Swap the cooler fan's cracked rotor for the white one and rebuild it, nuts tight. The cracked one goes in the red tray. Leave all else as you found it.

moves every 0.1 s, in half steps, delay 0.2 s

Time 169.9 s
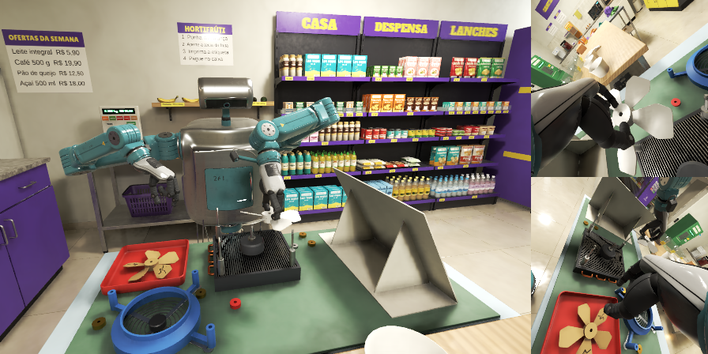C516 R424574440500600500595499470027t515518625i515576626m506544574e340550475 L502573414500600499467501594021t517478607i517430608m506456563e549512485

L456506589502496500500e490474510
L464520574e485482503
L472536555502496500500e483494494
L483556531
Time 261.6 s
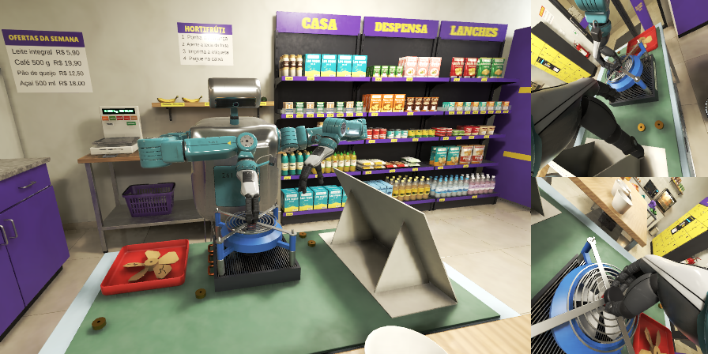C516 R490585437500600501506501400029t515521624i524565625m506567624e415539454 L541574476500600500568500573096t515512623i524394624m506394626e600535551

R501500496
hold
R502498500
R501498504
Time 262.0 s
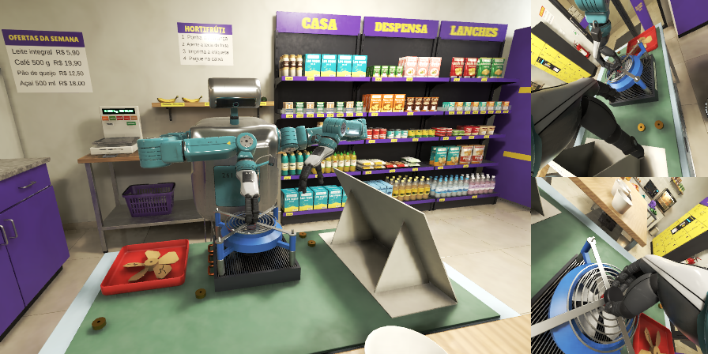C516 R490585436500600501506501400029t515521624i524564625m506567624e415539454 L541573476500600500568500573096t515512623i524394624m506394626e600535551

hold
hold
R500500500
hold
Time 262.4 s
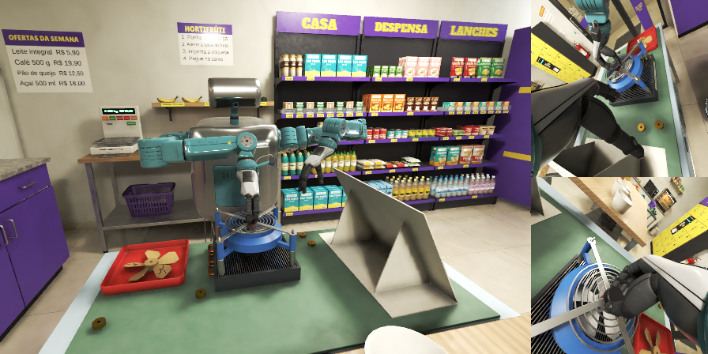C516 R490585437500600501507501400029t515521624i524564625m506567624e415539454 L541573476500600500568500573096t515512623i524394624m506394626e600535551

hold
R500502500
hold
R500502500
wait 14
Rt501526492m500488496
hold
hold
hold
hold
hold
hold
